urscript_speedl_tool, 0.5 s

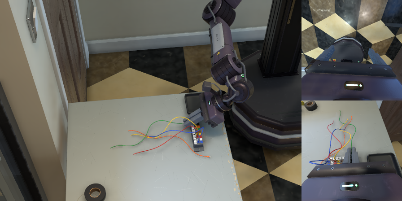R 87 1236 933, -75 65 -7, -9 0 100, 3. L 601 1299 1184, 0 100 0, -100 0 -9, 110. Camera 2027, -2 77 64, 100 3 0

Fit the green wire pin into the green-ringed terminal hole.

speedl(in_tool([0.004, -0.001, -0.010, 0.00, -0.38, 0.00]), a=5) # right
rq_move(245) # right
speedl(in_tool([0.000, 0.000, 0.000, 0.00, 0.00, 0.00]), a=5) # left
rq_move(0) # left
